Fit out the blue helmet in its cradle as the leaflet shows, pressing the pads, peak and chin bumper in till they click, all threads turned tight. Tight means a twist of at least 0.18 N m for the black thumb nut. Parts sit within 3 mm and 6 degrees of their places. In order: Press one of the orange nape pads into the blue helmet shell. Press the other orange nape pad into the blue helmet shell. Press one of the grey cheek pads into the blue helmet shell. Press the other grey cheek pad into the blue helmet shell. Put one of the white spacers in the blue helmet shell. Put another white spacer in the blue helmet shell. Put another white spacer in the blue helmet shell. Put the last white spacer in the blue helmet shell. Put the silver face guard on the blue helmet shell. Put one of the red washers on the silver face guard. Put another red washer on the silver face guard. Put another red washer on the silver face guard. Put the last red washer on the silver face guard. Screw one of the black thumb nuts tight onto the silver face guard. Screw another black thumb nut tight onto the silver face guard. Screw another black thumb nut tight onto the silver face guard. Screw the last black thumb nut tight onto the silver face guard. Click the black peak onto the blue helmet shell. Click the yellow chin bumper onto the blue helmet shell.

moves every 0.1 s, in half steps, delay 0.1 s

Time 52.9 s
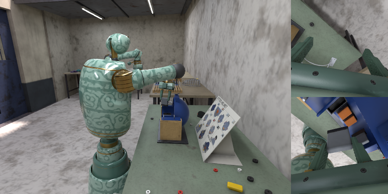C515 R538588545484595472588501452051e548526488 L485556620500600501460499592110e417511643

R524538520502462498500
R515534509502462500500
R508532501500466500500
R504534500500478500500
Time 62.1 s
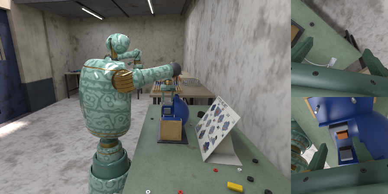C515 R543589550494596472599503488056e545525494 L485556620500600501460500592110e417511643

R516394473512512499500
R528414451518518496500
R538442434522524496500
R547466423524528494500e531504377
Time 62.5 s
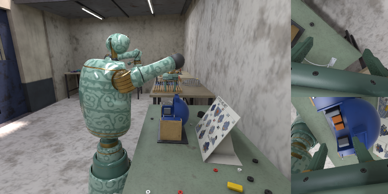C515 R548569543493598482598503478056e546512483 L485556620500600500460500592110e417512643

R553486417525528492500
R554498409523528490480
R552506403521524490500
R549508401517522490500
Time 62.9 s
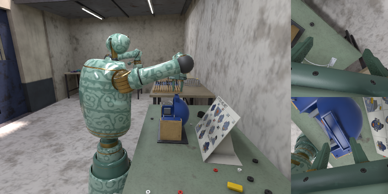C515 R560566522499600503591502458036e551515449 L485556620500600500460500592110e417512643

R547510399515518493500
R547512395513516493500
R545514394511516493500
R543514394509514493500
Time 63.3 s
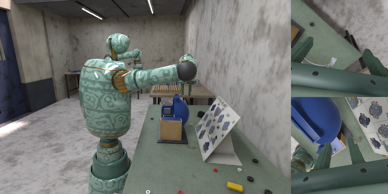C515 R569568504505599513586503448036e548520430 L485556620500600500460500592110e417512643

R543514396509512493500
R541514394507512493500
R541514392507512493500
R541516394507510493500
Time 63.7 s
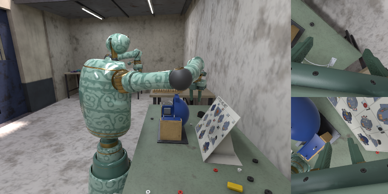C515 R578571482511598519580503441036e538526410 L485556620500600500460500592110e417512643

R541516394505510493500
R539516394505510493500
R539518392505510493500
R541518392505510493500
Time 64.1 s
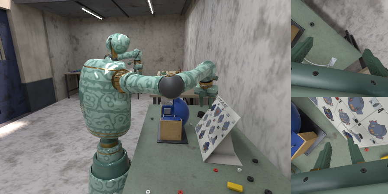C515 R586575459517596523576502435036e526531398 L485556620500600500460500592110e417512643

R543520394505510493500
R545522396505510493500
R547524397505510493500
R549526401505510491500
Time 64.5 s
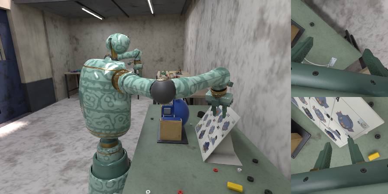C515 R595579437522594526572502430036e518534392 L485556620500600501460500592110e417512643

R554532405505508491500
R561544424503508494500
R572560455502506496500
R569578486502506496500e554506539
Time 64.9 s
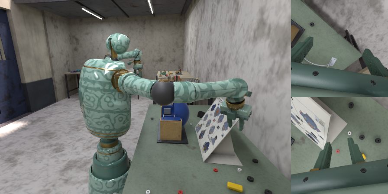C515 R607587419528592528567502426036e519535392 L484556619500600501460500592110e417512643

R554596503502504496500
R537604509502504496500
R519614510502506496500
R509614509503506494500
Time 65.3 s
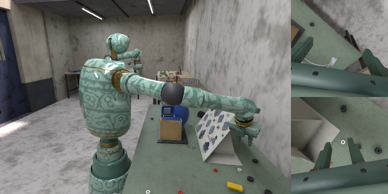C515 R617607419531591529565502424036e529538400 L485556620500600501460500592110e417511643

R503612506
R500594504502504496500
R499568506
R498540504
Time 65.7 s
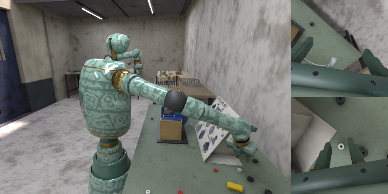C515 R618628419535589529563501422036e533548405 L485556620500600501460500592110e417511643

hold
R500504502
hold
hold
R494512499
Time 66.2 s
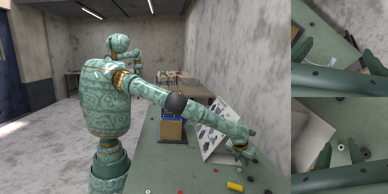C515 R618632420535589529563501422036e534550407 L485556620500600501460500592110e417511643

R490526497500502500500
R490538497
R496540500
R498536500
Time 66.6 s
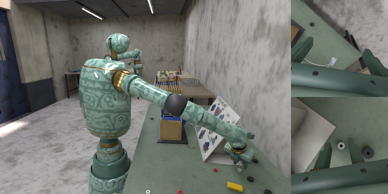C515 R616636419535589529562501421036e533552407 L485556620500600501460500592110e417511643

R500524500
R500510500
hold
hold
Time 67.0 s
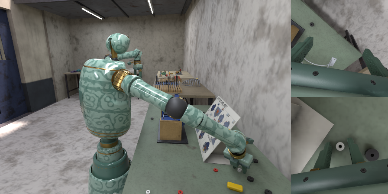C515 R616641419535589528562501421036e534556410 L485556620500600501460500592110e417511643

R500502500500500500464
hold
hold
hold
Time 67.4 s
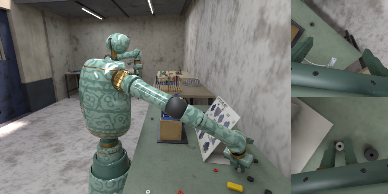C515 R616641419535589528562500421017e534556410 L485556620500600501460500592110e417511643

hold
hold
R498480502
R500454502
R500420498
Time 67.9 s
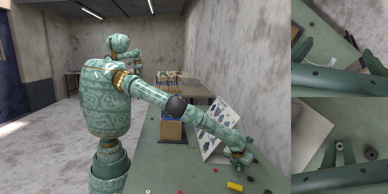C515 R616639420535589528562500421017e534555409 L485556620500600501460500592110e417511643

R500396498502498500500
R498386498
R494384501
R480388504500498502500
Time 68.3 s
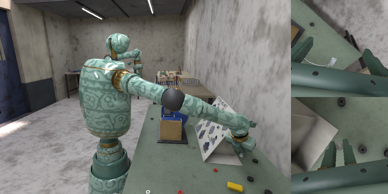C515 R616618419535589529562501422017e530545401 L485556620500600501460500592110e417511643

R461396508500496502500
R429426514500496500500
R406460522500496500500
R397490539502496502500
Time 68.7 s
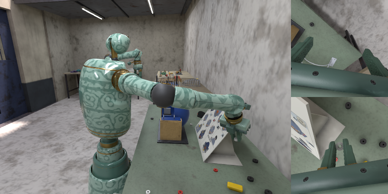C515 R606599421535589529564500423017e519537392 L485556620500600501460500592110e417511643

R401508559502494502500
R415522578502492502500e460504481
R430528591500492502500
R455532602500494502500
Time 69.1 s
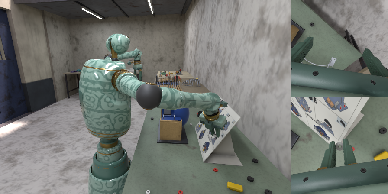C515 R586601434534589531567500426017e505536385 L484556620500600501460499592110e417512643

R478532610502494502500
R500534612e571508534
R514534611500496500500e587506548
R524534610
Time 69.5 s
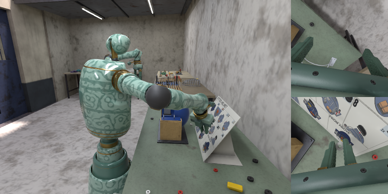C515 R583608456532589532569502428017e513538389 L485556620500600501460500592110e417512643

R530532610500498498500
R526528608500498500500
R519518601500496500500
R507508578
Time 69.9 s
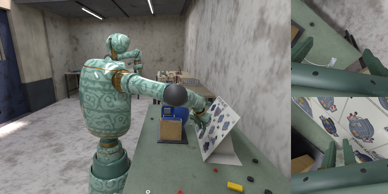C515 R589615482531589532571501430017e535541406 L485556620500600501460499592110e417511643

R501500552502498500500
R498496526
hold
hold
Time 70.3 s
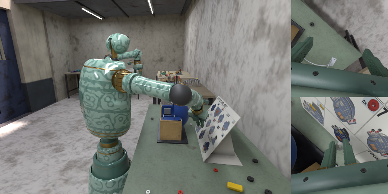C515 R589615489531589533572501430017e538542411 L485556620500600501460500592110e417511643

hold
B500501497
B500505490
B501510478
B502516466
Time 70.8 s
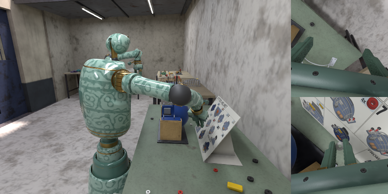C515 R588615488531589533571502429017e537542410 L486556620500600501461499592110e418511644

B503521455
B504525444
B505528436
B505532429
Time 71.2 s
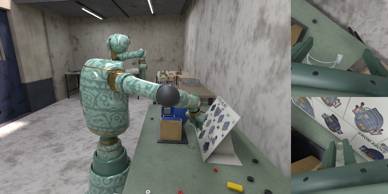C515 R582615475536589528560501420017e517542405 L499556621500600501475500597110e440511656

B505535424
B506537420
B507537418
B506537419
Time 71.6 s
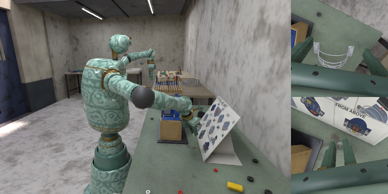C515 R570615460540589521543502410017e496542404 L517556619500600500494500600110e462511664

B506535422
B505533426
B505531430
B504528438
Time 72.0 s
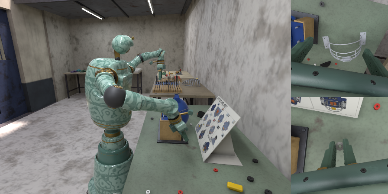C515 R551615444544589510519502402017e462542410 L540556611500600500520500598110e502511668

B504524447
B503520458
B502514469
B501509480
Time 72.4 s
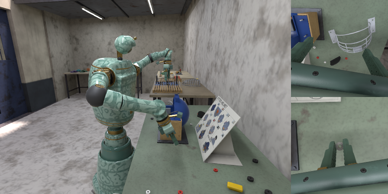C515 R540615438545589504506502400017e450542414 L551556605500600500533500595110e517511667

hold
hold
R500498502 B500500500
R503492516500498500500
